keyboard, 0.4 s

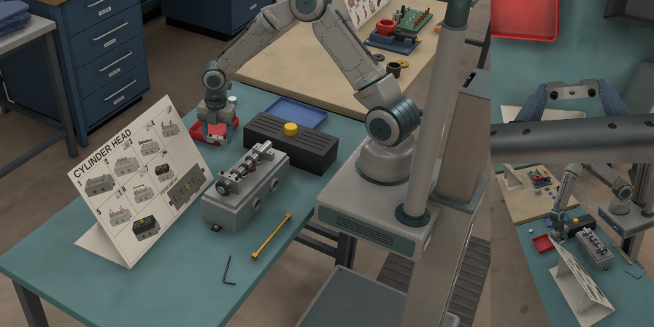R -89 1061 1493, 1 100 -1, 96 -1 -29, 67. Camera 1144, 0 61 79, 100 0 0

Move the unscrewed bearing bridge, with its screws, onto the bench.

> a12 f46 w7 q3 x10
